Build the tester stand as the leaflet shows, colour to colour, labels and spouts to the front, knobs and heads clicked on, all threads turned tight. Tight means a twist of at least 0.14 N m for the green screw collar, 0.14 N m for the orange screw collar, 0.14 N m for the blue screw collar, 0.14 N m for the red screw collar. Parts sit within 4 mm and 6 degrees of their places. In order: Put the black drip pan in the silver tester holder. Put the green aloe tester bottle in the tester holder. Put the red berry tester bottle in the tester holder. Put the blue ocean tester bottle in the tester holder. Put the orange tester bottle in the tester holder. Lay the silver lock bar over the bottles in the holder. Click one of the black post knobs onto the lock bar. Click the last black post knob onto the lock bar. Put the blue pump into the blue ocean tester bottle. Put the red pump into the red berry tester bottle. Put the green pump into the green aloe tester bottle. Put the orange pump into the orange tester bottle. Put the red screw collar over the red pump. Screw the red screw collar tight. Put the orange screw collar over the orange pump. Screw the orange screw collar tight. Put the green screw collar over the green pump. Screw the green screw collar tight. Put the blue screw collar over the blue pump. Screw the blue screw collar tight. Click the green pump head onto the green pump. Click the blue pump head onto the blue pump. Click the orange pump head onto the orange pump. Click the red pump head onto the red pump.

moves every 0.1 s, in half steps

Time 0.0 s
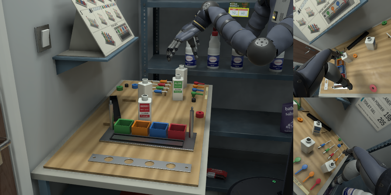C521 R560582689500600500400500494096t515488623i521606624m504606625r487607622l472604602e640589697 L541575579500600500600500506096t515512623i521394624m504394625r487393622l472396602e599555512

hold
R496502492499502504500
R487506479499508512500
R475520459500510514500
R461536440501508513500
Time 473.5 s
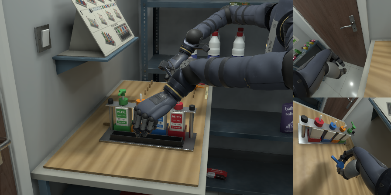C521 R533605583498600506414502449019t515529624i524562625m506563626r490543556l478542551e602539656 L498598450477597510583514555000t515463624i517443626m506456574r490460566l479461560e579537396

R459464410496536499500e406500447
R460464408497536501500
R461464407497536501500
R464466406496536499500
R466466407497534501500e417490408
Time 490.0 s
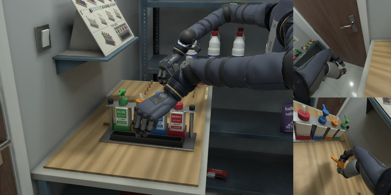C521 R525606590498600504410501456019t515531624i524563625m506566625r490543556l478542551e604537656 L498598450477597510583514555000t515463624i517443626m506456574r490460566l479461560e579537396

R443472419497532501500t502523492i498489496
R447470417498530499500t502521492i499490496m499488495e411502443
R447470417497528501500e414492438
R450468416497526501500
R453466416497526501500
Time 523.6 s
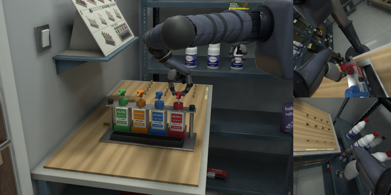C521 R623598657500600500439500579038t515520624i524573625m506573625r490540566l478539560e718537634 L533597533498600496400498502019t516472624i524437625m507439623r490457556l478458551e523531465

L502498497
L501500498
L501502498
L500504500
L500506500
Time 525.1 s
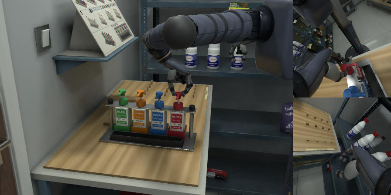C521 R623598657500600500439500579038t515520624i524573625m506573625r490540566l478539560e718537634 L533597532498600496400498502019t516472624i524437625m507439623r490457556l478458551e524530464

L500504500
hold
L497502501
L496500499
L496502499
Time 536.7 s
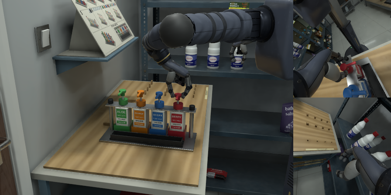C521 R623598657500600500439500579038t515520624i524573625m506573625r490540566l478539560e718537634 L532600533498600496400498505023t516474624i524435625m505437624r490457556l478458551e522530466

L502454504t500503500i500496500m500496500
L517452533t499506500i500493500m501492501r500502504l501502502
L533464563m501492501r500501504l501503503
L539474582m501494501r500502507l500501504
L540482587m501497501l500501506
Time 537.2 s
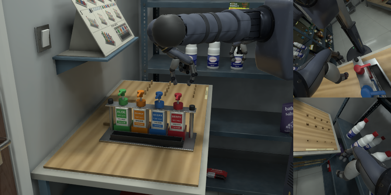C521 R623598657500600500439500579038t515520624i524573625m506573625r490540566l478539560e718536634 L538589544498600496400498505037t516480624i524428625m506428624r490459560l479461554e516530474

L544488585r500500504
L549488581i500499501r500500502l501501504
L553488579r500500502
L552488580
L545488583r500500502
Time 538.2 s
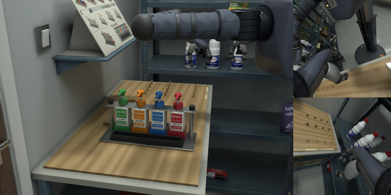C521 R623598657500600500439500579038t515520624i524573625m506573625r490540566l478539560e718536634 L559584583498600496400498505039t515480624i524426626m506427625r490459566l479461559e501534519

hold
hold
hold
hold
hold
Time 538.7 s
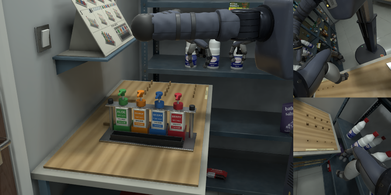C521 R623598657500600500439500579038t515520624i524573625m506573625r490540566l478539560e718536634 L558584583498600496400498505039t515480624i524426626m506427625r490459566l479461559e501534519

hold
hold
hold
hold
hold
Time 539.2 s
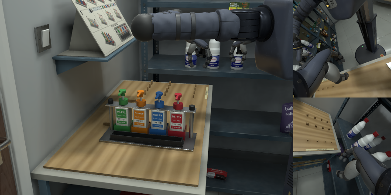C521 R623598657500600500439500579038t515520624i524573625m506573625r490540566l478539560e718536634 L558584583498600496400498505039t515480624i524426626m506427625r490459566l479461559e501534519

hold
hold
hold
hold
hold
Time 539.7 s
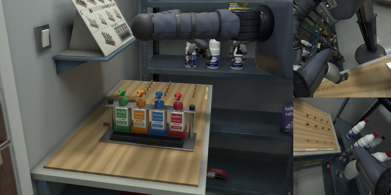C521 R623598657500600500439500579038t515520624i524573625m506573625r490540566l478539560e718536634 L558584583498600496400498505039t515480624i524426626m506427625r490459566l479461559e501534519

done
